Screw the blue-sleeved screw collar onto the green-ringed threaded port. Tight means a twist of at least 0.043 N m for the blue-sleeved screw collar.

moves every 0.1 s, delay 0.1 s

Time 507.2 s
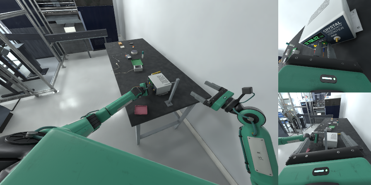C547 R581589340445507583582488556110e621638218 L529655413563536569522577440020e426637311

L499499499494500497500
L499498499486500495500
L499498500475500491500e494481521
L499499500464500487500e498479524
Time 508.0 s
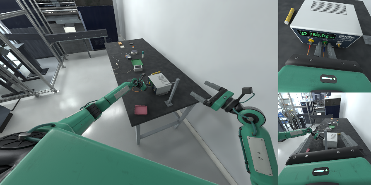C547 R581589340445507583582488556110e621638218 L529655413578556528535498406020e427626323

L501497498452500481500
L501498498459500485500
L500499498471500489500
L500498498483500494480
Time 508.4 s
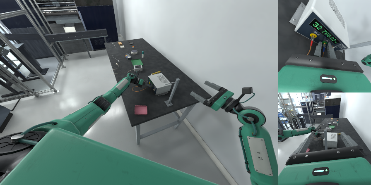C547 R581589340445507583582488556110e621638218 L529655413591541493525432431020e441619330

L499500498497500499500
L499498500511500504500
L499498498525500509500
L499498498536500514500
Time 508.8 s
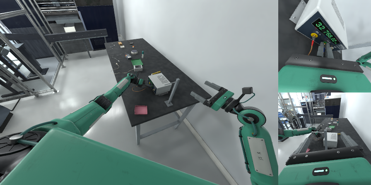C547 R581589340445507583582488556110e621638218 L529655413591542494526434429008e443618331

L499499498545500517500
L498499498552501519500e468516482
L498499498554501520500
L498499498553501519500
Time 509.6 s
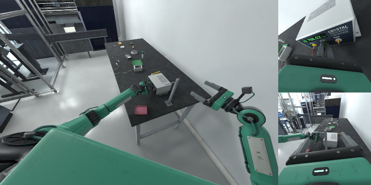C547 R581589340445507583582488556110e621638219 L529655413564541565526568431008e424633315

L498498498503501502500
L498499498490501496500
L498499501476500491500e494482521
L500500500464500487500e499479524
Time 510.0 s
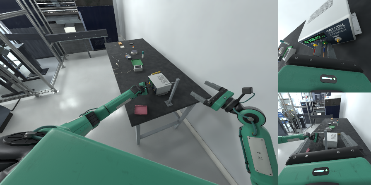C547 R581589340445507583582488556110e621638219 L529655413565542563526566430020e424634314

R499499500 L500498500456500484500e507479524
L499499499451501482500
L500498499447501480500e527485520
L500497499446500480500
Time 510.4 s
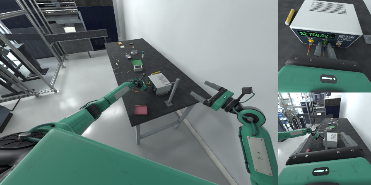C547 R581589340445507583582488556110e621638219 L529655413578556529535500406020e426626323

L502498498451500482500
L501498499459500484500
L500498498470500488500
L499499498481500493480
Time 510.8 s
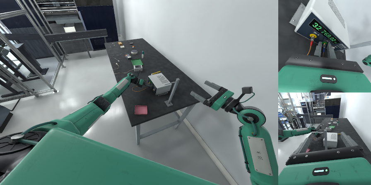C547 R581589340445507583582488556110e621638218 L529655413591541493525433430020e440619330

R499499498 L499499498496500499500
L499499499509500504500
L499498498523500509500
L499498498535500513500
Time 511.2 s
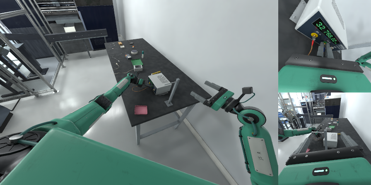C547 R581589340445507583582488556110e621638218 L529655412591542493526433430008e443618332

L499499498545501516500e469517483
L499499498551501519500
L499499498554501520500
L498499498554501520500
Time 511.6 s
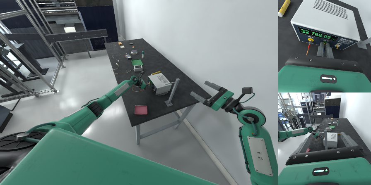C547 R581589340445507583582488556110e621638219 L529655413577557530536501407008e429624326

L499499498549502517500
L499499497542502515500
R499499499 L499498497530502511500
L499498498519501507512e507514485
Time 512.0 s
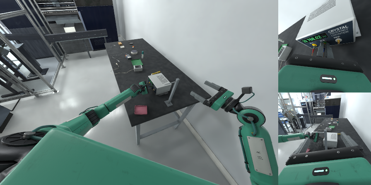C547 R581589340445507583582488556110e621638219 L529655413564541565526567431008e424632316

L499498498505501502500
L499498498491501497500
R499499500 L498499500477500492500e494481521
L499500500465500488500e497478524
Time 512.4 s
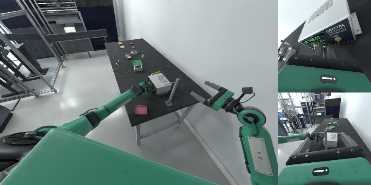C547 R581589340445507583582488556110e621638219 L529655413565541564526567430020e424634314

L499499500456500484500e505479524
L500499499451501482500
L501498498448501480500e526485520
L500497499447500480500
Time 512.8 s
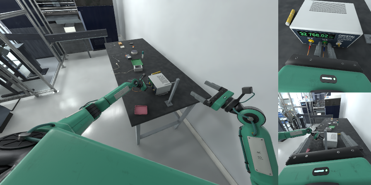C547 R581589340445507583582488556110e621638219 L529655413577556530535502406020e426626323

L501498498450500481500
L500497499457500484500
R499499498 L500498498468501488500
L500498498480500492480
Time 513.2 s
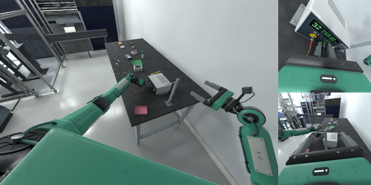C547 R581589340445507583582488556110e621638218 L529655413591542494526434430020e440619330

L500499498495500498500
L499499499508500504500
L499498498522500508500
L499498498534500512500
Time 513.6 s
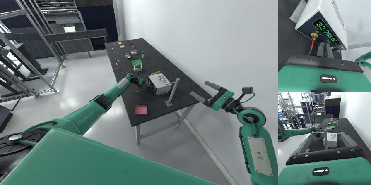C547 R581589340445507583582488556110e621638218 L529655412591542493526432431008e443617332

L499499498544500516500e468518483
L499499498551501519500
L499499498551501519500
L498499498549501518500
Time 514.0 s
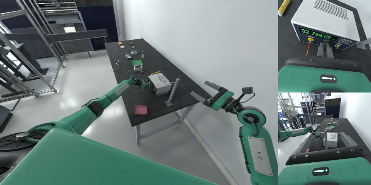C547 R581589340445507583582488556110e621638219 L529655413577557528535498407008e429624326

L499499498546502516500
L499499498543502515500
L499499497535502513500
L499498497524501509500
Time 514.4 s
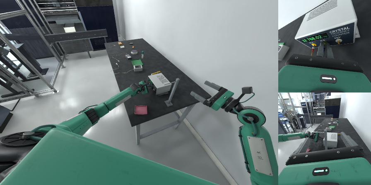C547 R581589340445507583582488556110e621638219 L529655413565543563528564428008e423631318

L499498498513501506512e507511487
L498498498506501503500
L498498498
hold
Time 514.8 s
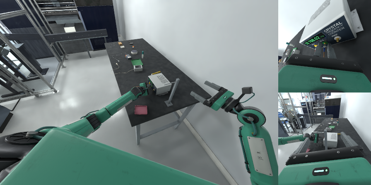C547 R581589340445507583582488556110e621638219 L529655413563536569522577440020e426637311

hold
hold
hold
L500499499494500497500
L500500500486500494500
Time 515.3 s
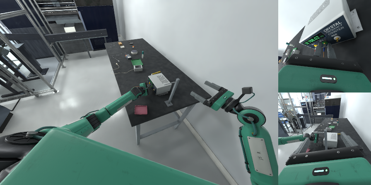C547 R581589340445507583582488556110e621638218 L529655412564536568522576439020e426637311

L499499501475500491500
L499499500465500488500e496475527
L499499500456500484500e506479524
L500499499450500482500
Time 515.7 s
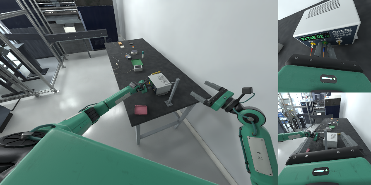C547 R581589340445507583582488556110e621638218 L529656413570551550532540414020e423630319

L501497499447501480500
L500497499447501480500
L501498498451500481500
L501497499458500484500
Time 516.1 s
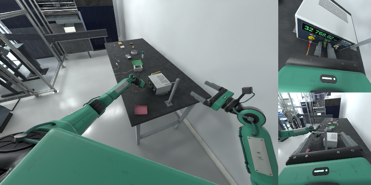C547 R581589340445507583582488556110e621638218 L529655413586551507531459414020e433622328

L500498498470500489500
L500498498482500493480
L499499498496500499500
L499499499509500504500
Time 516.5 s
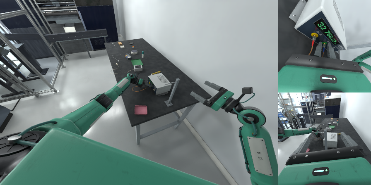C547 R581589340445507583582488556110e621638218 L529655413592537489522425438010e444616333

L499498498523500509500e482514489
L498499498535500513500
L498499498545500516500
L498499498551501519500
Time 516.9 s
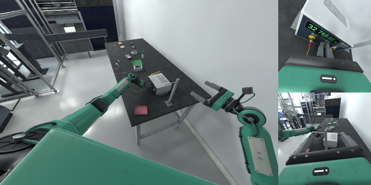C547 R581589340445507583582488556110e621638218 L530655413585551508532459414008e437621329

L498500498553501520500e471513484
L498500498552501519500
L498499498547502517500
L498499498542502515500
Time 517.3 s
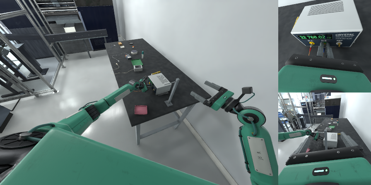C547 R581589340445507583582488556110e621638219 L529655413569551551533540415008e424627322

L498499497532501512500
L498499498520501508512
L498499498505501503500
L498499498493501497500
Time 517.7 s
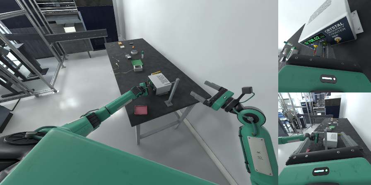C547 R581589340445507583582488556110e621638219 L529655413563537568523575438020e425636313

L499498499479501492500e494482519
L500499500466500488500
L500499501457500485500e504478525
R499499500 L499499500451500482500
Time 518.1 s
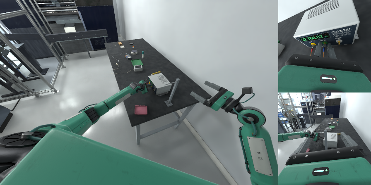C547 R581589340445507583582488556110e621638218 L529656413569551551531543415020e423630319

L500498498448501480500
R499499499 L500497499447501480500
L501498498450500481500
L501497498456500483500
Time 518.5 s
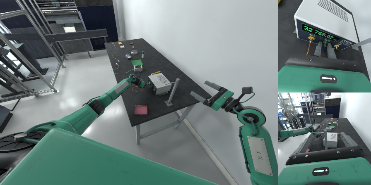C547 R581589340445507583582488556110e621638219 L529655413585552509532463413020e432622328

L500498498467500488500
L500498499479500492480
L499499499493500498500
L499499498506500503500
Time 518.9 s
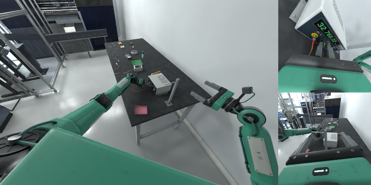C547 R581589340445507583582488556110e621638218 L529655413592537489522425438008e444616333

L499499498521500508500e484513490
L499499498533500512500
L499500498543500516500
L498500498550501518500
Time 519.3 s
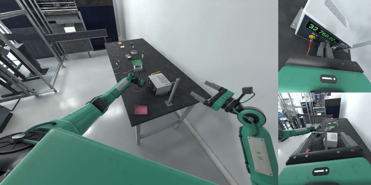C547 R581589340445507583582488556110e621638219 L530655413586551506532456416008e437620330

L498500498551501519500e471513484
L498500498549501518500
L498500498546502517500
L498500498543502516500
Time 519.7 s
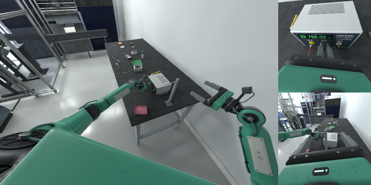C547 R581589340445507583582488556110e621638219 L529655413571552547533534412008e424626323

R499499499 L498500498536501513500
L498499498525501509500
L498499498511501505512
L498499498498500500500
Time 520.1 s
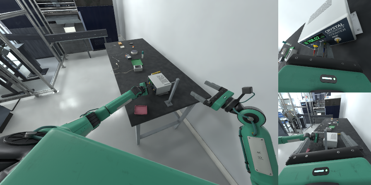C547 R581589340445507583582488556110e621638219 L529655413564537568524574437008e425635313

L498499499484500495500
R499499499 L499498500471501489500
L499499500461500486500e499476525
L499500500454500484500e511483520
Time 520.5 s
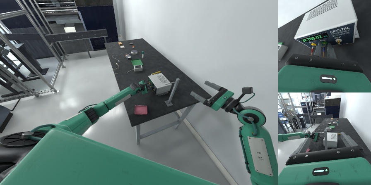C547 R581589340445507583582488556110e621638219 L529655413568548555530549418020e423630319

L501499499451501482500
L500497499449500480500
L500497499448500480500
L501497499453501482500
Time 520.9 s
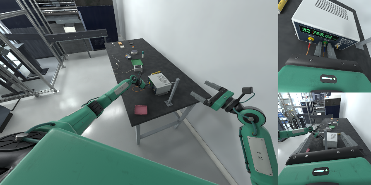C547 R581589340445507583582488556110e621638218 L529655413583554514533472410020e429623326

L501497499461500485500
L500498498473500490500
L499499498486500495480
L499499499500500500500
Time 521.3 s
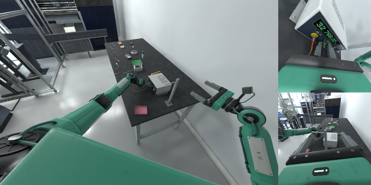C547 R581589340445507583582488556110e621637218 L529655413592538491523428435020e443616333

L499500499513500505500
L499499498527500510500e478515488
L499499498538500514500
L498499498547500518500
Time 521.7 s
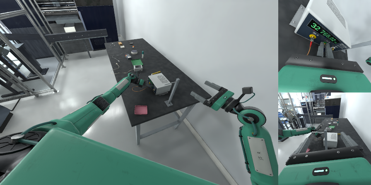C547 R581589340445507583582488556110e621638218 L530655413588548502530448420008e439619331

L498499498551500519500
L498500498549501518500e475512485
L498500498546502517500
L498500498543502516500
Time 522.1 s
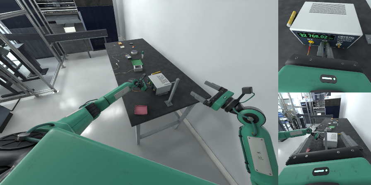C547 R581589340445507583582488556110e621638219 L530655413574555538535515408008e425625324

L498499498540501515500
R499499499 L498499498531501512500
L498499498520501508512
L498499498510501504500
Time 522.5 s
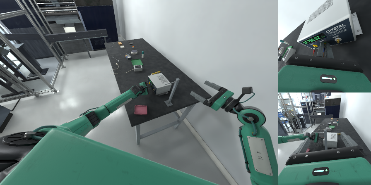C547 R581589340445507583582488556110e621638219 L529655413564540566525570433008e424634314

hold
hold
hold
R499499499 L500499499
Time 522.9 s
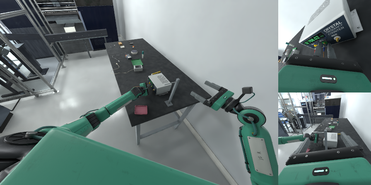C547 R581589340445507583582488556110e621638219 L529655413563536568522576439020e425636312

R499499499
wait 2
L499499499495500498500
L499498499487500495500
L499498500475500491500e495480521
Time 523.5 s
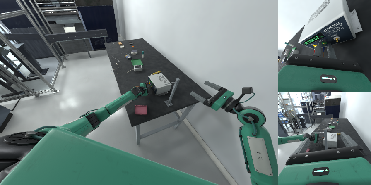C547 R581589340445507583582488556110e621638219 L529655413564537567523574437020e424635313

L500499500464500487500
L499500500457500484500e505479523
L499499499452500483500
L500498498449501481500
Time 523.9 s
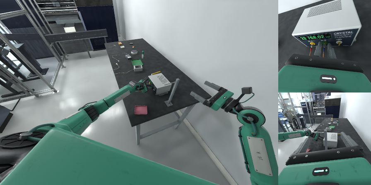C547 R581589340445507583582488556110e621638218 L529656413572553545533531411020e423627322

L501497499448501480500e535487518
L501498499451500481500
L501498498457500484500
L500498498468500488500
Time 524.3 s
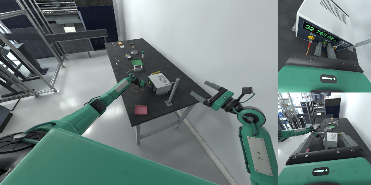C547 R581589340445507583582488556110e621638218 L529655413587549504530452417020e436621329

L500498498480500493480
L499499499495500498500
L499498498508500503500
L499497498522500508500
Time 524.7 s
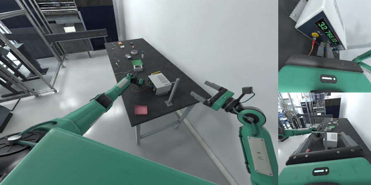C547 R581589340445507583582488556110e621637218 L529655412592537489523426437008e444616333

L499497498534501513500
L499498498544501516500e468515485
L499498498551500518500
L498498498551501518500
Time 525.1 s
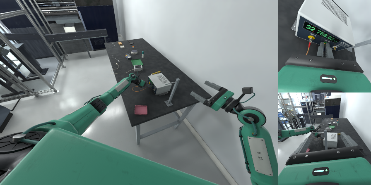C547 R581589340445507583582488556110e621638218 L530655413584554511533467412008e433622328

L498498498547502517500
L499498497544502516500
L499498497543501515500
R499499499 L499498496536501513500
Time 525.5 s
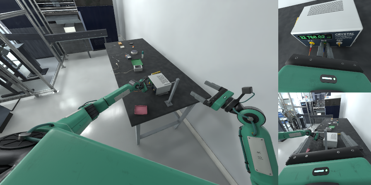C547 R581589340445507583582488556110e621638219 L529655413571553547533534412008e422627322

L499498496525502509500
L499498496512502505512e505508490
L499498497498501500500e500498502
L499498497484501494500e494486515
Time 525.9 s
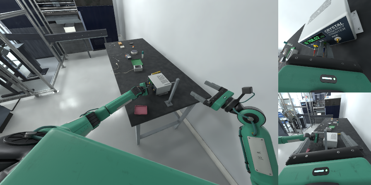C547 R581589340445507583582488556110e621638218 L529655413563537568523575438009e425635313

L499498499471500489500
L499499501461500486500e498475527
L499500501454500484500e508479524
L500498499451501482500
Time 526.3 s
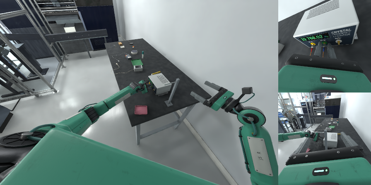C547 R581589340445507583582488556110e621638218 L529655413570551551532542415020e423628321

L501497498448501480500
L500497498448500480500
R499499499 L501497498453500482500
L501498499461500485500
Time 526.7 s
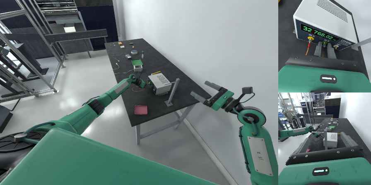C547 R581589340445507583582488556110e621637218 L529655413585552509532462413020e433621329

L500498499473500490500
L499499498486500495480
L499499498500500500500
L499499498514500505500
